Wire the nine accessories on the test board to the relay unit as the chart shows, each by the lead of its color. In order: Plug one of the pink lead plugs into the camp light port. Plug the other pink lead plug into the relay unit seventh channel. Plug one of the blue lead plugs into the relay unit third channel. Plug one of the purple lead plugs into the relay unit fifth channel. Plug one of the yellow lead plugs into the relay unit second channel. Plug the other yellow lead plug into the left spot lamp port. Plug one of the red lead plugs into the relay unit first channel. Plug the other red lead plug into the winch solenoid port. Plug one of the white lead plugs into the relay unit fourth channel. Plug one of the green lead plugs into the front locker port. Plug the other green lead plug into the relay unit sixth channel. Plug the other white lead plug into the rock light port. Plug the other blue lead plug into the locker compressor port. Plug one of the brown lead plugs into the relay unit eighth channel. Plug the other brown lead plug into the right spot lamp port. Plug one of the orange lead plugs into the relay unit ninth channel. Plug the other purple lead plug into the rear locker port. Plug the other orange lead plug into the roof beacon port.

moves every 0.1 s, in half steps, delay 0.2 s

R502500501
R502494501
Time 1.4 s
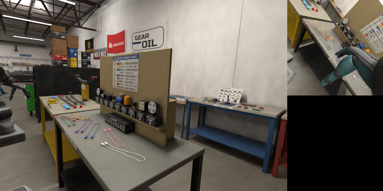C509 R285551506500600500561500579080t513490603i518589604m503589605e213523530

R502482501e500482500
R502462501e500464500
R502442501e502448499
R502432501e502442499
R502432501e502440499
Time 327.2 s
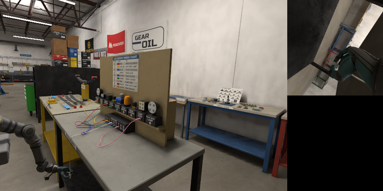C509 R367701509582540459545501590003t515526590i516549591m505537560e305603488

Rm500500497
hold
Rm500500497
R499494498
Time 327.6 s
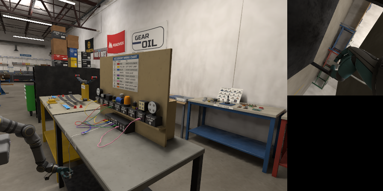C509 R367701509582540459545501590003t515527590i515549592m506537557e305603488

R486472493503506505500
R470444489507514511500m500501498e511420541
R453418488512524515500e517382547
R444400486515528519500t501508496i502492496
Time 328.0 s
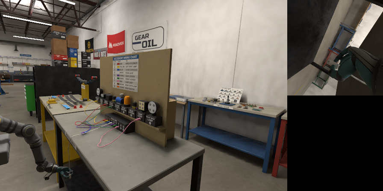C509 R367700508581541458545502589003t515527590i515549592m506537554e305602488

R442388491518532522500t501510495i502490494
R445380494521534523500t501512494i502489493
R451374501525536524500t501513493i502487492
R456372506528536526500t501514492i502486491
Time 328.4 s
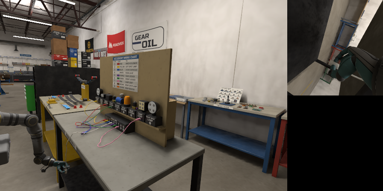C509 R359687507572550452555500583004t515527590i516549592m506538553e307584495

R459370509530536527500t502515492i500485491
R461370510530538527500t502516491i501484490
R464370512530538527500
R464370512530538527500
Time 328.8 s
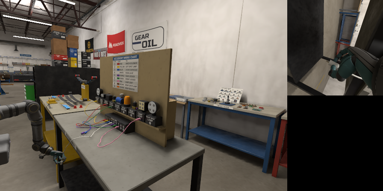C509 R352670507556566449569498572003t514527590i516549592m506538553e310560495

R466372511530536527500
R466372511532536527500
R472374510532536527500
R477374508532536527500
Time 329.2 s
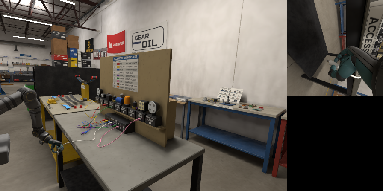C509 R345651509536580452581498558003t515527590i516548592m506538553e311539487

R489378507532536527500
R501380504532538527500
R515384502531538525500
R529388500533538522500
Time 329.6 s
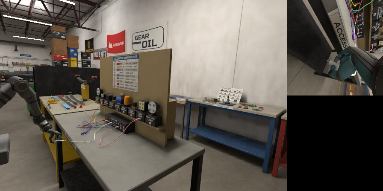C509 R341633510517591461591502542003t515527590i516548592m506538553e308522474

R541392499532538520500
R551394497532538520500
R555396496532540520500
R558396493532540520500t502512494i502488493
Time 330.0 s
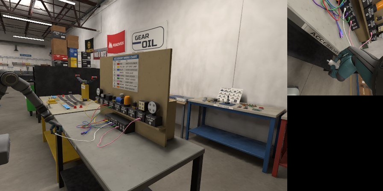C509 R343617511499597475597508525003t515527590i516548592m506538553e304512461

R558394493534540518500t501508497i501492496
R558392491533540516500
R557388487530542513500
R554384486529544509500
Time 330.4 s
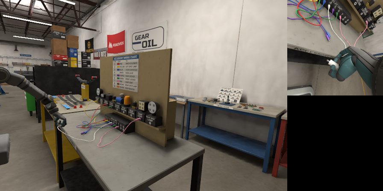C509 R351602511485599493599515507003t515527590i516548592m506538553e301508452

R551380480526546505500
R550376478525546502500
R547372475523548500500
R544370472520548497500
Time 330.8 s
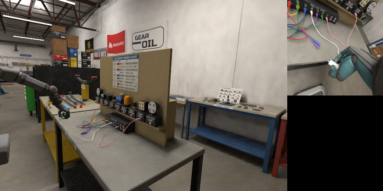C509 R359585510480597512597521488004t515527591i515548593m506538553e297506447

R542368470519550495500
R542368470517550493500
R540372471517550493500
R540376473517548493500t502510495i502491494
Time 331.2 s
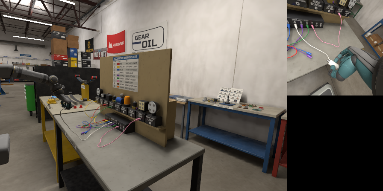C509 R366566507486595528591523467004t515527591i515548593m506538553e293504444

R535392474515542494500t502511494i503489493
R528410480511534495500t502513493i503488492
R519442487507524496500t501509496i502492496
R511468493t501508496
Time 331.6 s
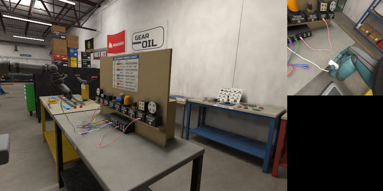C509 R372547503497592538581524447004t515527591i515548592m506538553e293504444

hold
hold
hold
hold
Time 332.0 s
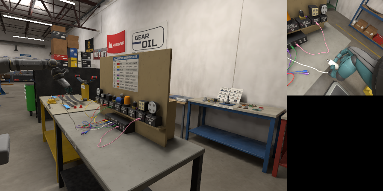C509 R374540502503591541576525440004t515527591i516548593m506538553e294505444

hold
hold
B502502500
B506507500
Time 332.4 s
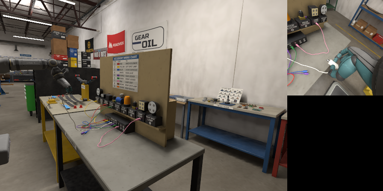C509 R374540502503591541576525440004t515527591i517548593m506538553e294505444

B512515500
B519524500
B526532500
B532538500
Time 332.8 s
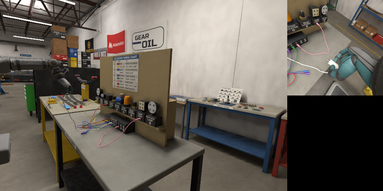C509 R374540505503591541576525440004t515527591i517548593m506538553e294505448

R503500503 B536544500
B540549500
B544553500
B546556500
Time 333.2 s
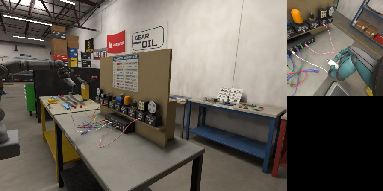C509 R374540524503591541576525440004t515527591i517548593m506538553e294505466

B547558499
B547558499
B547557500
B545554500
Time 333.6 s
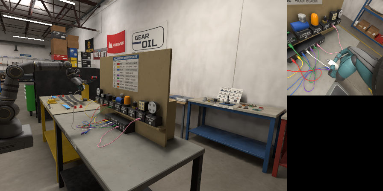C509 R374540552503591541576525440004t515527591i517548593m506538553e293505495

B542551500
B538547500
B534542500
B529535500
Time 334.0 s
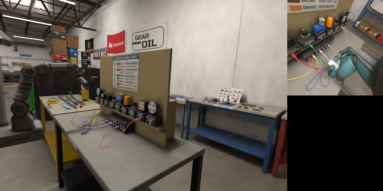C509 R374540581503591541576524440004t515527591i517548593m506538553e293505523

B523527500
B516520500
B510512500
hold
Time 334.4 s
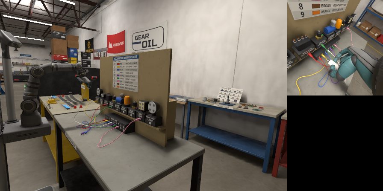C509 R373540600503591541576524440004t515527591i517548593m506538553e293505542

hold
hold
hold
hold
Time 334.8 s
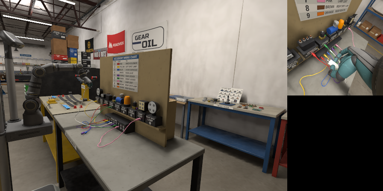C509 R374540604503591541576525440004t515527591i517548593m506538553e293505546

hold
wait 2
R495524514502504499500
R489552528501508498500
R481584544503512497500
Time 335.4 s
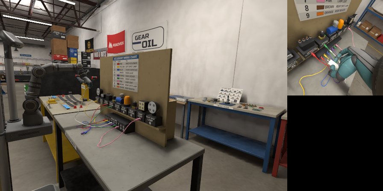C509 R373540604503591541576525440004t515527591i517548593m506538553e293505546

R475604554503516495500
R473616563505516495500
R474622567505518495500
R482624571505518495500
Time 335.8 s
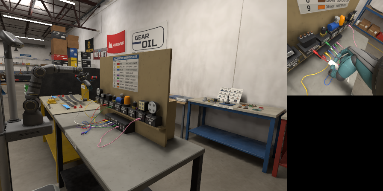C509 R371549609506591542573524436004t515527591i517548593m506538553e293505547

R491624573503516497500
R506618575499514498500
R518610574498512501500
R526592566498510501500t501509496i500491495
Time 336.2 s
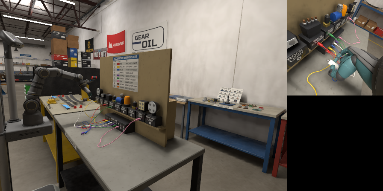C509 R368567619513589543568524430004t515527591i517548593m506538553e298507552

R527574553498508501500t502510495i501490493
R520548536t502512494i502488493
Rt502514493i503487492
Rt502513494i502488493
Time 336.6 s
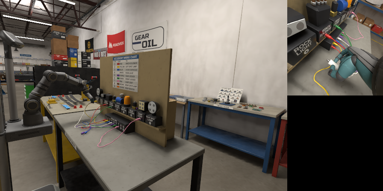C509 R371582629515590541563523426004t516526591i515548592m506538553e307513563

Rt501508497i502493496
Rt501508496
hold
Ri501492495
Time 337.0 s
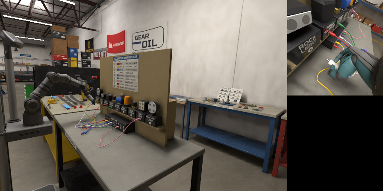C509 R372585632515590540563523425004t516526591i515548592m506538553e309516565

hold
hold
R503498497
hold
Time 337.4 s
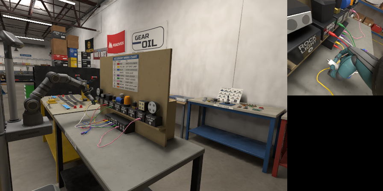C509 R372586632515590541563523425004t516526591i516548592m506538553e309516565

hold
hold
hold
R521498515494502508500
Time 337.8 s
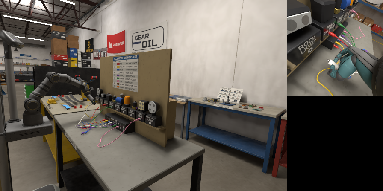C509 R372585632515590541563523425004t516526591i516548592m506538553e309516565

R539498531490502515500
R553500542485502521500
R552502540485502521500t501509496
R536502528490502515500t501511495i501490494
